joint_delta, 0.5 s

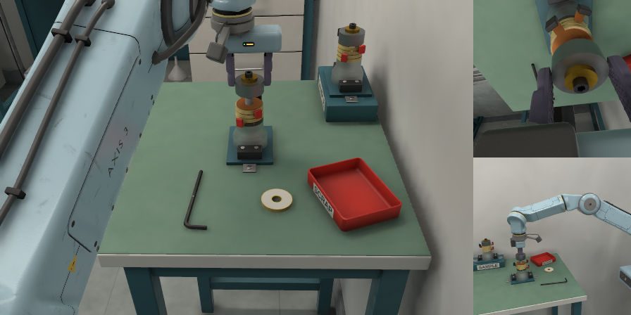R joints 16 56 9 51 -34 88 -35, 721 -141 143, -1 1 -100, 1 -100 -1, 49. Torso joints 536. Camera 7 -191 504, 80 6 -60, 5 -100 -4

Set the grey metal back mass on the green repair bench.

R507483490454478579446490
